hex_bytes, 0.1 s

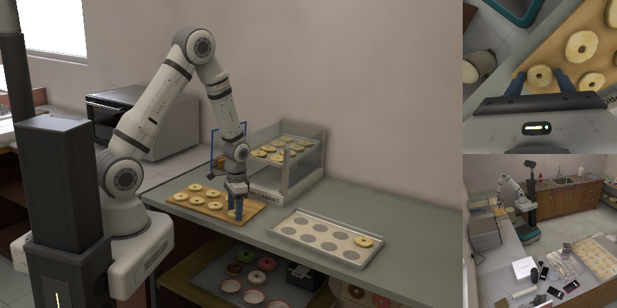R 23 692 1283, -1 100 0, -33 0 94, 65. Base. Camera 719, 1 35 94, 100 -2 0

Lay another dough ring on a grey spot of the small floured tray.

8028027FB81D7FC7E4956800800800
